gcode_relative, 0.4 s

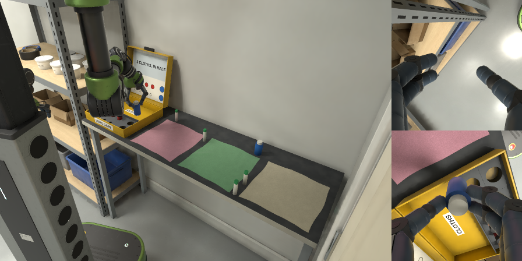R 441 -135 142, 0 -1 -100, -70 71 -1, 25, tips 0 -21 145, 12 20 147, -12 21 147. L 269 251 82, 47 8 -88, -87 -15 -48, 50, tips 0 34 145, 12 -32 147, -12 -32 147. Base. Camera -578 -662 718, 82 19 -54, 24 -97 2

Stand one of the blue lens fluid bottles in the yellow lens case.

T1 G91 G1 X-4.6 Y22.8 Z-19.8 A0.3 B-0.2 C1.8 S10.0
T2 G91 G1 X0.0 Y0.0 Z0.0 A0.0 B0.0 C0.0 S49.9
